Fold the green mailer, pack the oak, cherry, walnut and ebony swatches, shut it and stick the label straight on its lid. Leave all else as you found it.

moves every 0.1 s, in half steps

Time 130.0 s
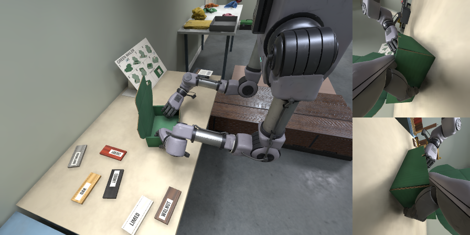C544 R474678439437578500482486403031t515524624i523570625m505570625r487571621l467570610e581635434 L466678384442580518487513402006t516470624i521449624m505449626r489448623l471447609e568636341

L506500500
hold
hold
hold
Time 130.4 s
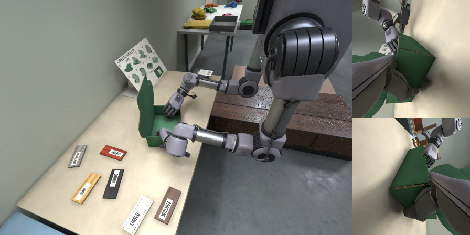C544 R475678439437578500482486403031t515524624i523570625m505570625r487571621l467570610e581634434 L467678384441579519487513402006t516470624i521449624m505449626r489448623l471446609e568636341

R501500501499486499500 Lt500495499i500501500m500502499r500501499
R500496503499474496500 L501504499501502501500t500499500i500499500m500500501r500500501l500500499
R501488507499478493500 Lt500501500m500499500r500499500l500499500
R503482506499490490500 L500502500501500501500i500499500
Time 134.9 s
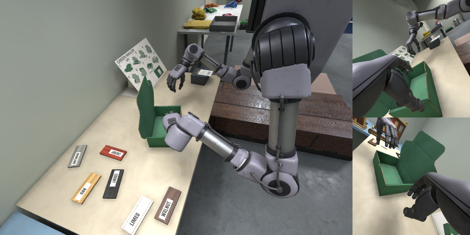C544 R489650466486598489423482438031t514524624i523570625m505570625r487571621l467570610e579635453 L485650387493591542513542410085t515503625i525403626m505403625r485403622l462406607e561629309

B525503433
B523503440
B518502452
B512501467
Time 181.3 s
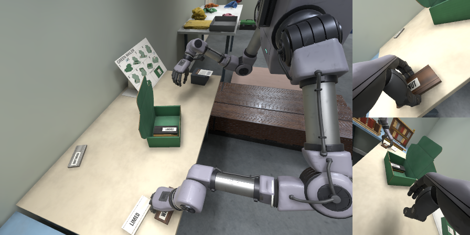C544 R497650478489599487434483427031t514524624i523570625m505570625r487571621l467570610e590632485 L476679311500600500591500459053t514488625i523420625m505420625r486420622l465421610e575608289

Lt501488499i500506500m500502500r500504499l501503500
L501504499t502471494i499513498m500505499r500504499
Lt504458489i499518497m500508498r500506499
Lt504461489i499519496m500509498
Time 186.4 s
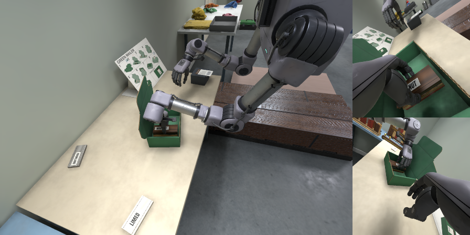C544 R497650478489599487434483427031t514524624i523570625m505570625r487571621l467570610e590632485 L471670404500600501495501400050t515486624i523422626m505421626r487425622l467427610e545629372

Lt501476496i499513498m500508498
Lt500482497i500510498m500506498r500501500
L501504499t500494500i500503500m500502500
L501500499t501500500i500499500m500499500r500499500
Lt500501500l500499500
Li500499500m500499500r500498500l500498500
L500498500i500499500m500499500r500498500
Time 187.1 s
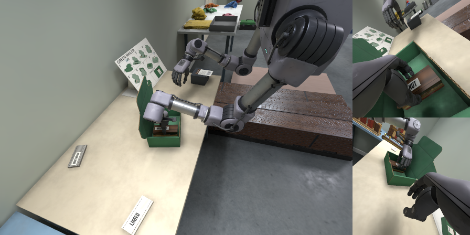C544 R497650478489599487434483427031t514524624i523570625m505570625r487571621l467570610e590632485 L471670404500600500495500400054t515488625i523420626m505420625r487424622l466426610e545629372

L500494500t500502500i500497500m500497500r500496500l499496500
L500482500t500506500i501494500m500494500r499491500l498492500
L500470500t500508500i501492500m500492500r499489500l497487500
L500450500501500499500t500505500
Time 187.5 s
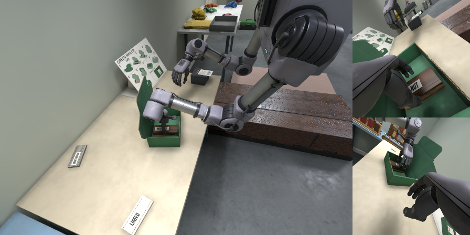C544 R497650478489599487434483427031t514524624i523570625m505570625r487571621l467570610e590632485 L471666404500600500495500400065t515493625i524414626m505414625r486415622l464416610e545628373

L500438500i500498500m500497500
L500456500l500499500
L499484501
L500500500
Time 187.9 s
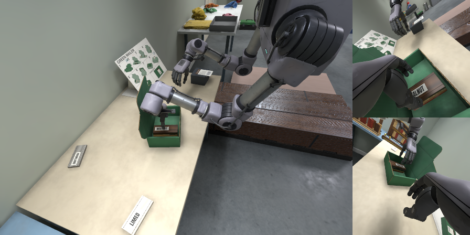C544 R497650478489599487434483427031t514524624i523570625m505570625r487571621l467570610e590632485 L471658404500600501495501400069t515495624i524412626m505411625r486412622l463412609e544628373

L500500500
L501498499503500500500
L508486489511504500500
L514470477521506499500
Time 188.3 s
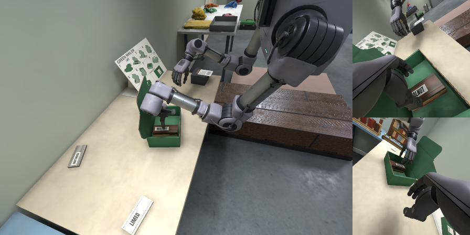C544 R497650478489599487434483427031t514524624i523570625m505570625r487571621l467570610e590632485 L472656403500600504494504400069t515495625i524412626m505411625r486412622l463411609e544628371

L517458466527510496500
L516452465531514494500
L516450465533516496500
L516448465533514496500
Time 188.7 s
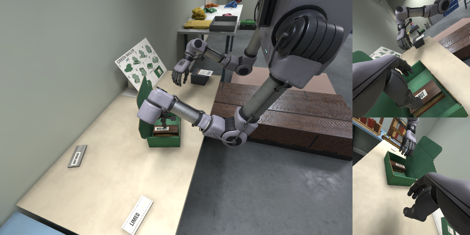C544 R497650478489599487434483427031t514524624i523570625m505570625r487571621l467570610e590632485 L475647397504597524485525404069t515495625i524412626m505411625r486412622l463411609e542630352

L514450466531512494500
L511456472528508494500
L506472483518504496500
hold
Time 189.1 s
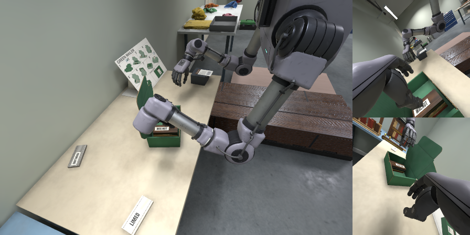C544 R497650478489599487434483427031t514524624i523570625m505570625r487571621l467570610e590632485 L478638392509591541481542411069t515495625i524412626m505411625r486412622l463411609e541627335

hold
hold
B501500501
B504501511
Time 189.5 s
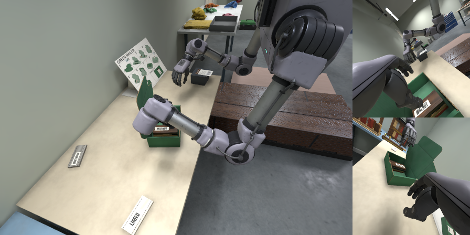C544 R497650478489599487434483427031t514524624i523570625m505570625r487571621l467570610e590632485 L478638392509591541481542412069t515495625i524412626m505411625r486412622l463411609e541627335

B508501529
B513501545
B516502553
B515502549
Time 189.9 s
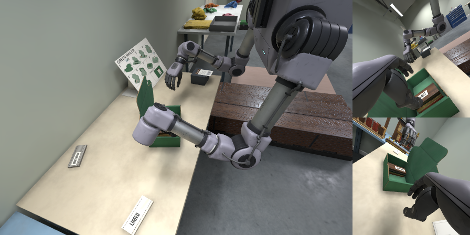C544 R484650467490599486442483420031t514524624i523570625m505570625r487571621l467570610e576632484 L475638380504591542491542410069t515495625i524412626m505411625r486412622l463411609e544627330

B510501534
L503502500
hold
hold
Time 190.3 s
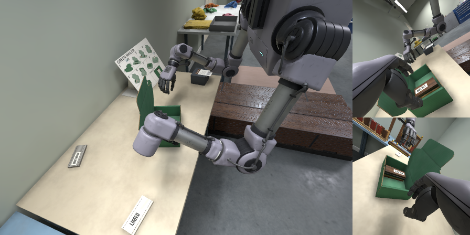C544 R478650461491599486447483417031t514524624i523570625m505570625r487571621l467570610e569632483 L474638373502590543496543410069t515495625i524412626m505411625r486412622l463411609e546627327

hold
hold
hold
hold
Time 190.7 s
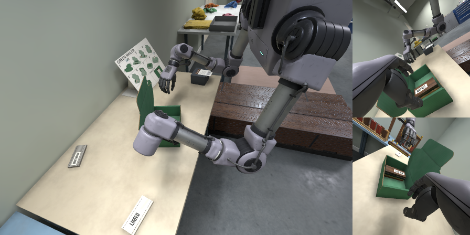C544 R478650461491599486447483417031t514524624i523570625m505570625r487571621l467570610e569632483 L474638373502591542496542410069t515495625i524412626m505411625r486412622l463411609e546627327

R490482504489514497500t501497500i500503500m500502500r500502500l499503500 L504510501501500501500t500498500i500502500m500502500r500502500l501503500
R479466507476530493500m500503500r500503500 L508522503503500503500t500494500i500505500m500506500r501506500l501506500
R472452511466540489500t500497500 L513530504503500503500t500491500i499508500m500509500r501509500l502508500
R469448511460544486500 L513530504504500504500t500490500i499510500m500511500r501510500l502509500
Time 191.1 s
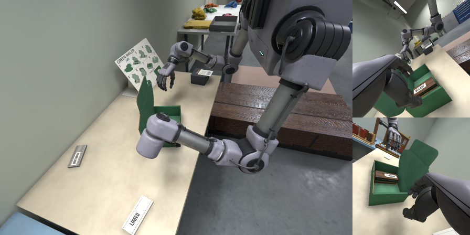C544 R475644462492596473433475431036t515521624i523573625m505573625r487573621l466573610e569630490 L476641373501590544495544410059t515490625i524417626m505417625r486417622l465418609e549628327

R466446511456542484500 L511532503504498504500t500489500i499511500m500511500r501511500l502510500
R466446511453540484500 L513534504504498504500t500490500i499507500m500505500r500505500l501504500
R466446511451538482500 L514538506504498504500t500497500i500505500m500505500r500505500l501504500
R466446508449534480500 L516538504504498504500t500497500i500504500m500504500r500503500l501503500
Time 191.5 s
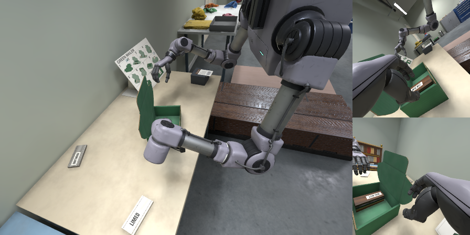C544 R468632463491584446413467463037t515521624i523573625m505573625r487574621l466573610e570626500 L478648374497588547495546412038t515479625i523427626m505426625r487427622l466426609e554630327

R463446506448530479500 L516538504504498504500t500498499m500501499r500503500
R462450501448526479500 L513534504504498504500t501488498i499507499m500503499
R459452493446522477500 L513532504503496503500t500498500i500501500m500501500
R459456484446518477500 L511530503503496503500t500496499i500502499m500502500
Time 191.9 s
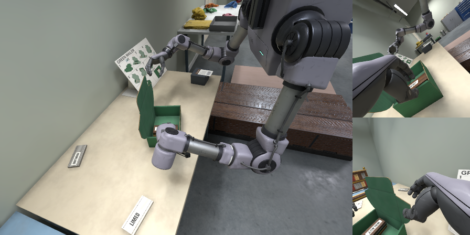C544 R460621462490559420404474492037t515521624i523573625m505573625r487574621l466573610e566624503 L481656375494587549495549413026t516472623i522433625m505430625r487429622l467429609e560631328

R463462475449512477500 L513528501503498503500t499504501i500497500m500500501
R472474466458506483500 L510524501503498503500
R482486448473504490500 L507516501
R493494434
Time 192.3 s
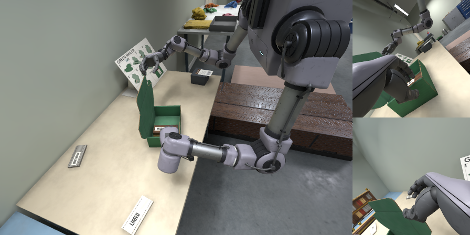C544 R454614454491534406401486504037t515521624i523573625m505573625r487574621l466573610e561626495 L483661376492586550496550414031t515476624i523430625m505430626r487429622l467429609e563632328

R497498449
hold
hold
hold
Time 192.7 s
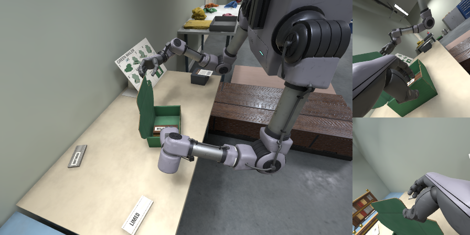C544 R453613448491534406401486505037t515521624i523573625m505573625r487574621l466573610e560629488 L483661376492586550496550414031t515476624i523430625m505430626r487429622l467429609e563632328

hold
hold
R501502499 L500500500
hold
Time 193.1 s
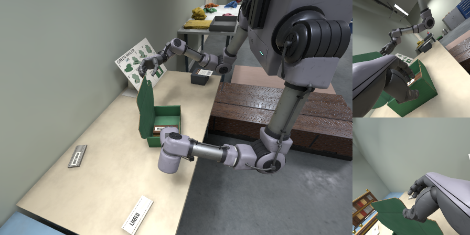C544 R453613448491534406401486505037t515521624i523573625m505573625r487574621l466573610e560629488 L483661376492586550496550414031t515476624i523430625m505430626r487429622l467429609e563632328

hold
hold
hold
R499500476t500504500i500496500m500497500r500497500l501497500 L500510500
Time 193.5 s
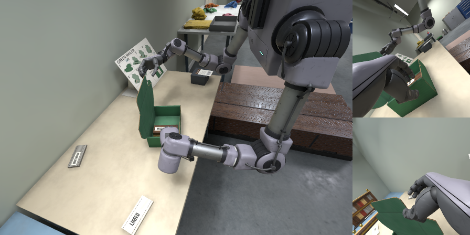C544 R453614448491534406401486505037t515521624i523573625m505573625r487573621l466573610e560629487 L483661376492586550496550414031t515476624i523430625m505430626r487429622l467429609e563632328

R499500453t500506500i500495500m500495500r500495500l501496500 L500520500
R499500439i500495500l501496500 L499520499
R499500445t500504500i499495500m500495500r500496500l501495500 L499516499
R497498458t500504500i499495500m500495500r500496500l501495500 L499512501
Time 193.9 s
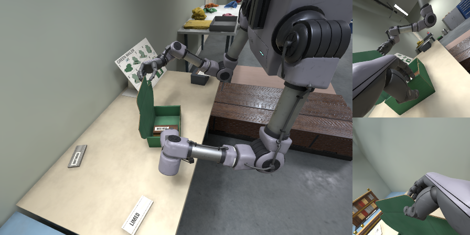C544 R453614436491534406401486505024t515527624i522566626m505567625r487568621l468567610e558632473 L483664376492586551496551414032t515476624i523430625m505429625r487429622l467429609e563632329

R499498473t500504500i499495500m500495500r500496500l501495500 L500514500m500501500
R500500489t500504500i499494500m500495500r500496500l501494500
Rt500504500i499494500m500495500r500496500l501494500 Lm500503500
Rt500504500i499494500m500495500r500496500l501494500 Li500502500
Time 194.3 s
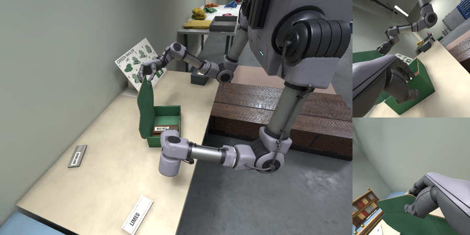C544 R453614433491534406401486505013t515532624i521559626m505560625r488563621l469560610e558632468 L483664376492585552495551414033t515476624i523429625m505428625r487429622l467429609e563632329

Rt500504500i499494500m500495500r500496500l501494500 Lm500504500
Rt500504500i499493500m500495500r500496500l501494500 Lm500504501
Rt500504500i499494499m500495500r500495500l501495500 Li500502500
Rt500504500m500495500r500495500 Lm500505501
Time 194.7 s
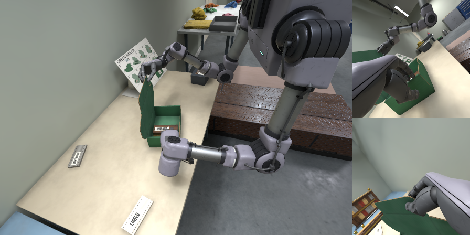C544 R453614434491534406401486505002t515536625i521553626m505554625r488557621l471553610e558632468 L483664376492585552495551414033t515476624i523429625m505428625r487429622l467429609e563632329

Rt500501500i500497499m500498500r500495500l500498499 Li500502500
Rt501514495i499490497m500498498r501493500l501495499
Rt503527487i499483492m500495496r501492500l501496500 Li500502500m500505500
R506500500500500514500t505536480i498477488m500492495
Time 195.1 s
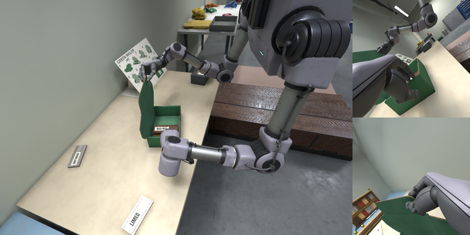C544 R453614433490534406401485505000t515539623i521552626m505552624r489550622l472549609e558632468 L483664376492585552495552414032t515476624i523430626m505429625r487429622l467429609e563632329

R513500501503500531500t505534481r500494497
R521502501503500545500i498475488m500492496r501493497 Li500503500m500506500
R525506500501500555500t505533482r500494497
R528512500501500564500i498473486r500496498 Lm500507500
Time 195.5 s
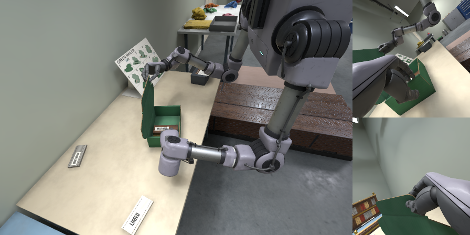C544 R457614433479530407412452504000t516541623i521554627m505550623r489546621l472548609e565634471 L483664376492585552495552414032t515476624i522430626m505429626r487429622l467429609e563632329

R530518499504498569500
R527524499504498572500i498471486r500499500 Li500502499m500506499
R521530499504500572500 Lm500506499
R516534499504500569500t501529484i497468484m500494497r500498499 Li500501499m500506499
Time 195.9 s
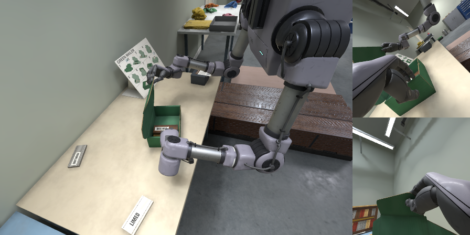C544 R461617433467518408447415502000t519543622i521556627m505551624r489546621l472548609e570633481 L483664376492585552495552415031t515476624i522431625m505430625r487429622l467429609e563632329

R511536500504500569500t502530482i498472487
R506538500501500566500
R503538500503500565500m500491496r500495498 Li500501500
R497536500503500559500
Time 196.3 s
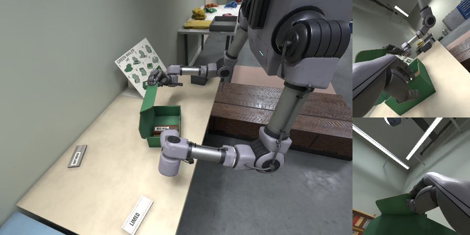C544 R462622433460502408492400501000t518543622i521556627m505552624r489548622l472548609e560631481 L483664376491585552495552414032t515476624i523431625m505429625r487429622l467429609e563632329

R493534501504498552500
R490532501504498547500t502530483i498473488m500490495r501492496
R489530500504498538500 Li500501501m500507500
R487526501503498523500
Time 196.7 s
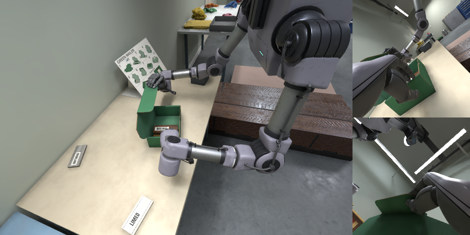C544 R460627433461491408524403500000t517543623i521555627m505553625r489549622l472548609e545626479 L483664376491585552495552414032t515476624i523430626m505429626r487429622l467429609e563632329

R487522501 Lm500508499
R492518500 Li500501500
R496516501t504531482i498476489m500490494r501490495l500498499
R500514500 Li500500499
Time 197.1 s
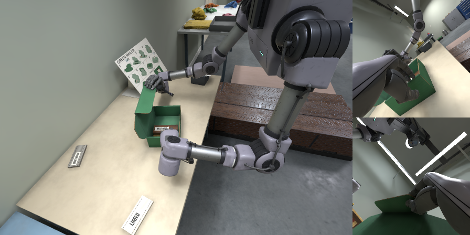C544 R457628433461490408526403499000t517542623i521554627m505553625r489551623l472549610e539623478 L483664376492585552495552414032t515476624i522430626m505429626r487429622l467429609e563632329

hold
Rm500489494r501488494l500497499
hold
R506510500t503524488i499482493m500492496r501491496l500498499 Lt500502500i500499500m500506499r500499500l500499500
R511504500t501509497i499494498m500497499r500497499l500499500
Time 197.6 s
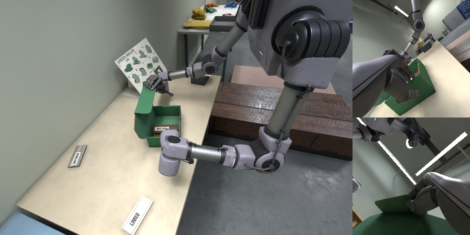C544 R457628433461490408526403499000t517542623i521555627m505553625r489551623l472549609e538623478 L483664376492585552495552414033t515477625i523430625m505429625r487429622l467429609e563632329

R521498499501498493500t500499500i500501500m500501500r500501500l500501500 Li500498500
R530490499500498483500 Lm500506499
R530484499499498470500m500501500r500501500l500502500
R527478504497498458500t500499500i500499500r500501500
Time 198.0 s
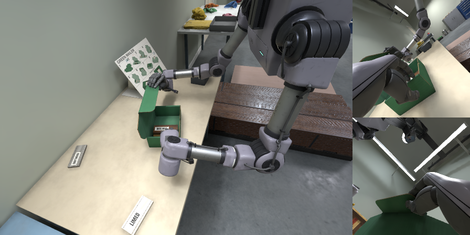C544 R462626433461496408512401499001t517541623i521558627m505555625r489553623l471550609e549628479 L483664376492585552495552414035t515478624i523428625m505429625r487429622l467428609e563632329

R521476510497498449500t500497500i500501499m500502499r500503500l499503500
R511474523496498445500t499493500i501506498m500507499r499508499l498508500 Li500500501
R503474537496500442500t499489501i501509498m500511500r499509499l497512500 L503510500
R497478554497500449500t499487501i501510495m500512501r499512499l497513500 L503500500
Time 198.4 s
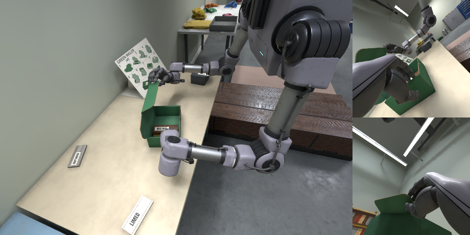C544 R464621439462509408473404501017t516532624i522564626m505564625r488561622l469560609e564631486 L483664376491585552496551414035t515478624i523428626m505429625r487429622l467428609e563632329

R497482568497500458500t499487501i501512498m500511501l497514500 L503488500
R497488582499500470500t499492500i501507500m500506500r499509500l498508500 L501468501m500505499
R499492586499500476500t499496500i500503501m500502500l499506500 L500452497499498499500m500498500
R497500565496500476500i500499501 L504454487506486492500m500495501
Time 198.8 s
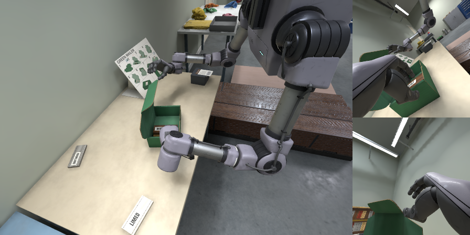C544 R464619456466517408452412502035t515522624i523572625m505572625r487571622l467572609e569625501 L483657376492586551498551414033t515478624i523428626m505433625r487429622l467428609e563632327

R493508535494500472500 L508464477514472483500i500500499m500495501
R492516520492500466500 L508470466520462475500
R487520521490500462500 L499472462521456467500
R486522525492502460500 L486476466524456462500m500499500
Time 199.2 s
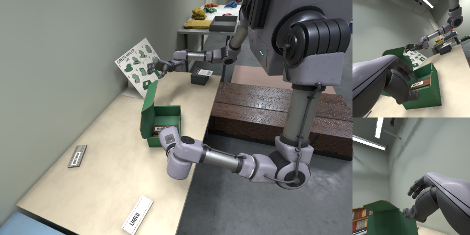C544 R462622461471519406432427507034t515522624i523571625m505572625r487572622l467573609e570623506 L484650369493580560532558425035t515478624i523428625m505429625r487429622l467428609e571628314

R484524524492502460500 L475480469525456460500
R487524521490504462500 L467484470527458462500
R487524521492504463500 L462486470527460462500
R489526520493504465500 L456488470527462462500
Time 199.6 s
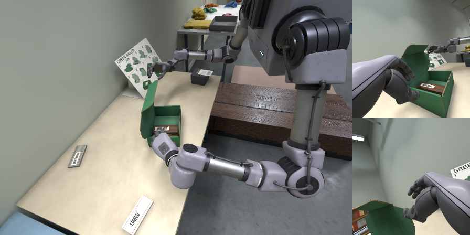C544 R459627466474521406415449512034t515522624i523571625m505572625r487572622l467573609e572622507 L477646363495569572567556451035t515478624i523428625m505428625r487429622l467428609e574624306

R486526520493504467500 L451486470528464460500
R489524517493504467500 L445486470531464460500
R487524516494504466500 L442486470533466459500
R489524514496504467500 L439488470534468458500
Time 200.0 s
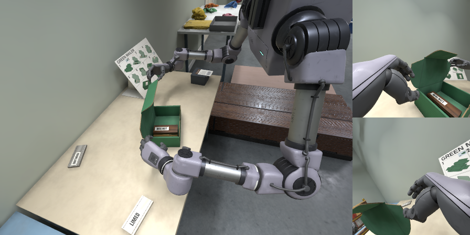C544 R457632469477522405406472516034t515522624i523571625m505572625r487572622l467573609e572623506 L465642358494553585590540482035t515478624i523428625m505428625r487429622l467428609e571623305

R490524513497504469500 L438486472534470458500
R492522508496502470500 L438486477534474458500
R493520504496504470500 L442488484534476458500
R492516500496504473500 L449490497533482462500
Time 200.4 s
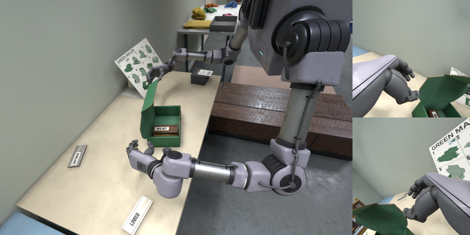C544 R455637471479524405402493519034t515522624i523571625m505572625r487572622l467573609e570624504 L452639354491533594599512506035t515478624i523428625m505428625r487429622l467428609e564624308

R494512492497504477500 L463492508527486467500
R496506470499502487500 L482496533517492480500
R499502453 L497500548
R500500463 L501500538
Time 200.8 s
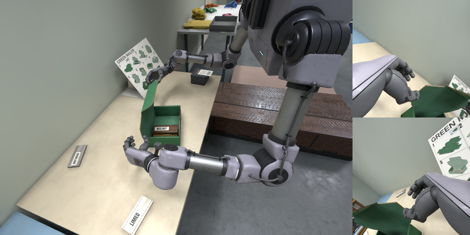C544 R454638464480524405402501521034t515522624i523571625m505572625r487572622l467573609e570627498 L449638361490524597599499511035t515478624i523428625m505428625r487429622l467428609e561627316

R500500483 L501500516
hold
hold
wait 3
R500500503
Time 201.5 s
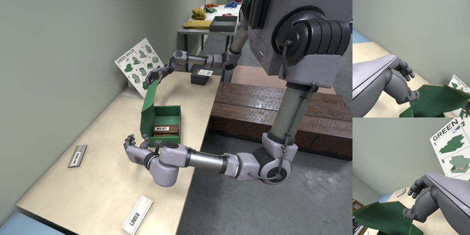C544 R454638463480525405402500521034t515522624i523571625m505572625r487572622l467573609e570628496 L449638361490524596599499511035t515478624i523428625m505428625r487429622l467428609e561628318

hold
hold
hold
R499500479499498501500t500501500i500498500m500498500r500497500l500498500 L503500517499500501500t500498500m500502500r500502500l500502500
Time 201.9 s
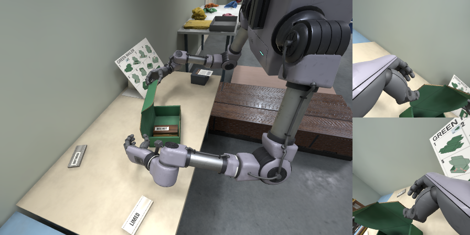C544 R454638464480525405402500521034t515522624i523571625m505572625r487572622l467573609e570628496 L449638361490524596599499511035t515478624i523428625m505428625r487429622l467428609e561628318

R499500459500498503500t500505500i500495500m500495500r501494499l501495500 L506500534500500503500t500494500i500504500m500505500r500505500l501505500
R500500452r501494500 L504500541m500505500r500505500
R499500456i500495500m500495500r501494500l501495500 L503500540t500495500i500504500m500505500r500505500l501505500
R499500467t500503500i500495500m500495500r500495500l501495500 L501500533t500495500i500504500m500505500r500505500l501505500
